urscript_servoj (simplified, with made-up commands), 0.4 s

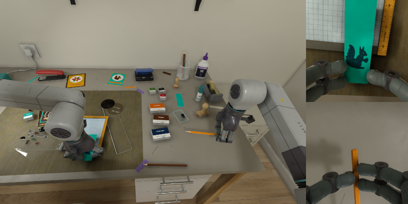R joints 135 98 -98 96 -92 102 6, 501 -581 60, 0 0 -100, -99 15 0, 2, tips 0 -11 129, 12 8 130, -12 8 130. L joints 130 13 -100 107 -82 80 2, 456 -62 16, 9 0 -100, -1 -100 0, 25, tips 0 21 129, 12 -21 130, -12 -21 130. Torso joints 58. Camera 167 -253 574, 72 -10 -69, -7 -100 6
right: servoj([2.3544, 1.7120, -1.7182, 1.6757, -1.6023, 1.7779, 0.1099])
right: rq_move(252)
right: set_thumb([0.000, -0.011, 0.129])
right: set_index([0.012, 0.008, 0.130])
right: set_middle([-0.012, 0.008, 0.130])
left: servoj([2.2753, 0.2290, -1.7481, 1.8677, -1.4385, 1.3923, 0.0275])
left: rq_move(204)
left: set_thumb([0.000, 0.021, 0.129])
left: set_index([0.012, -0.021, 0.130])
left: set_middle([-0.012, -0.021, 0.130])
set_torso([0.058])

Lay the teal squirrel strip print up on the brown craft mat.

right: servoj([2.3160, 1.5785, -1.7018, 1.7035, -1.5507, 1.7563, 0.2592])
right: rq_move(255)
right: set_thumb([0.000, -0.009, 0.128])
right: set_index([0.012, 0.007, 0.130])
right: set_middle([-0.012, 0.007, 0.130])
left: servoj([2.2793, 0.2946, -1.7052, 1.8185, -1.3995, 1.4365, -0.2265])
left: rq_move(209)
left: set_thumb([0.000, 0.019, 0.128])
left: set_index([0.012, -0.020, 0.130])
left: set_middle([-0.012, -0.020, 0.130])
